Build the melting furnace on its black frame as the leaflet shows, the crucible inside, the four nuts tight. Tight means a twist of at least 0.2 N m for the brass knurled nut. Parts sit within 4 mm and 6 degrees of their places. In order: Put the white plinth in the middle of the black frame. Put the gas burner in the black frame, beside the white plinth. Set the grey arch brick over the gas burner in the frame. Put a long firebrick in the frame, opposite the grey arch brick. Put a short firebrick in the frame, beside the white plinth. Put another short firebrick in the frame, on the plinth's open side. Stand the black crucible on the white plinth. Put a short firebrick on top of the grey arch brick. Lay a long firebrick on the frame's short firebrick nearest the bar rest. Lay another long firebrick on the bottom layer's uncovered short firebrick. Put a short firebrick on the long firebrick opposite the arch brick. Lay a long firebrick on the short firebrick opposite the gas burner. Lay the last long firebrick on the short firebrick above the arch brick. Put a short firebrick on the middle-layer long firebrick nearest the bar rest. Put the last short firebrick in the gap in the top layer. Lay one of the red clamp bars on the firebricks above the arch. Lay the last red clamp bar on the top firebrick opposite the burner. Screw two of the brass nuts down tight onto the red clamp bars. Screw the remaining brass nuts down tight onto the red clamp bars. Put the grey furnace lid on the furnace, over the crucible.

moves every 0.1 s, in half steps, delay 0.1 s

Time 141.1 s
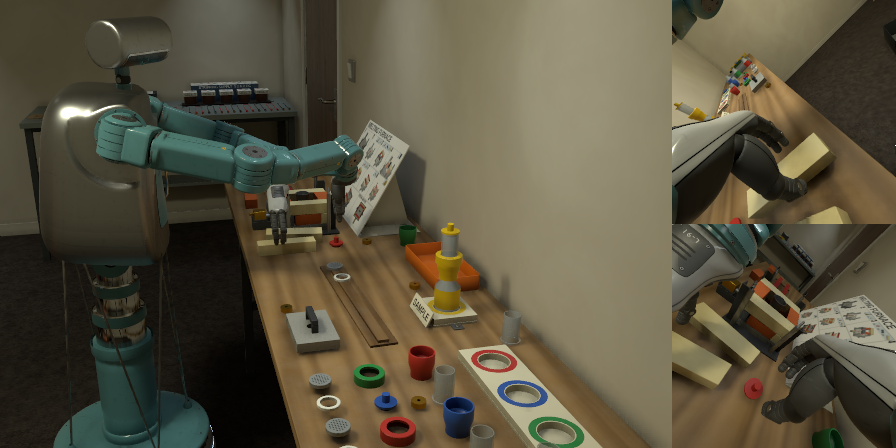C519 R501654707500600500496500600049t515515625i521578626m504579625e452604637 L459670699500600500477500597055t515488624i521418625m504418625e414619781

L500510500
hold
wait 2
Lt500494500i500505500m500505500
hold
Li500505500
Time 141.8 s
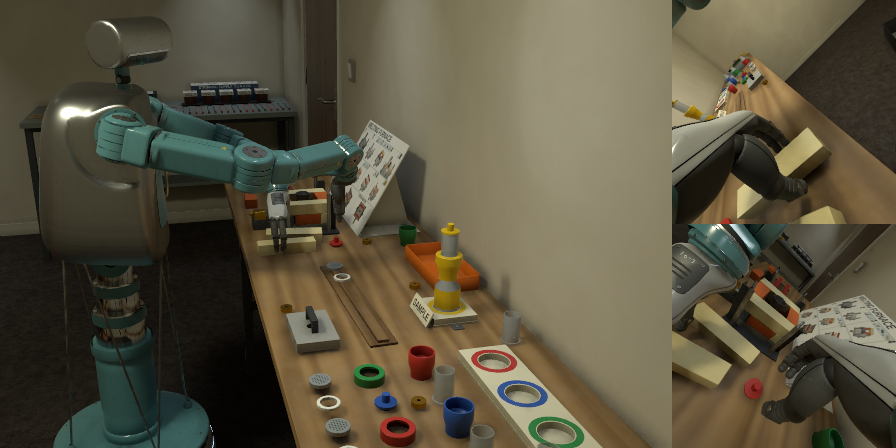C519 R501654707500600500496500600049t515515625i521578626m504579625e452604637 L459672699500600500477500597051t516486625i521420625m504420625e414619781

Lt500496500i500505500m500504500
Lt500496500i500505500m500504500
Li500505500m500504500
Lt499496500i500505500m500504500
Lt499496500i500499500m500504500
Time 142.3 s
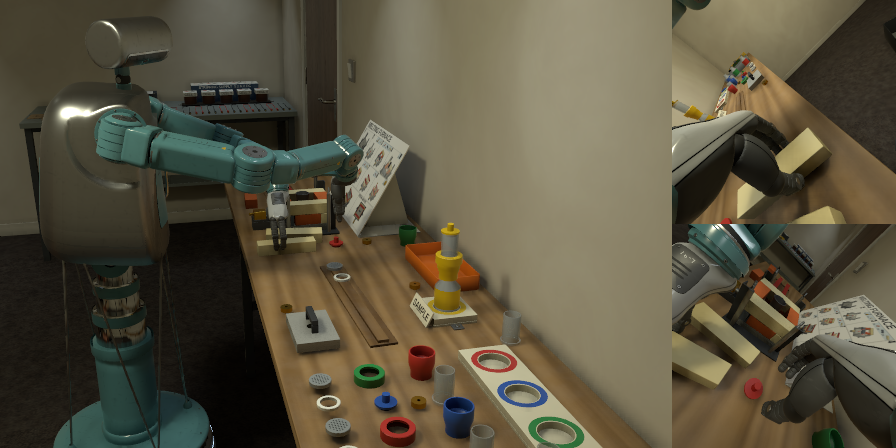C519 R501654707500600500496500600049t515515625i521578626m504579625e452604637 L459672699500600500477500597038t516480625i521427625m504426625e414619781

Lt500499500i500501500m500499500
Lt501491498i500506499m500502499
Lt502482496i500512498m500505499
Lt502476493i500515496m501508498
L500496500
L500492500t502476494i499516496m500509498
L500482500t502477494
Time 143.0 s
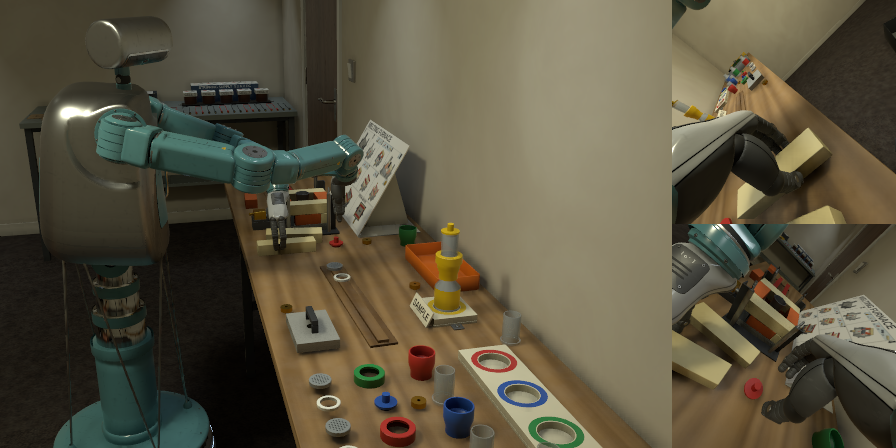C519 R501654707500600500496500600049t515515625i521578626m504579625e452604637 L459672699500600500477500597034t516477624i522428625m504427625e414619781

L500468500
L502446499498496501500
L502418499498488501500e512458513
L501400502500480500500e515446517
L501392502501476502500e513442515
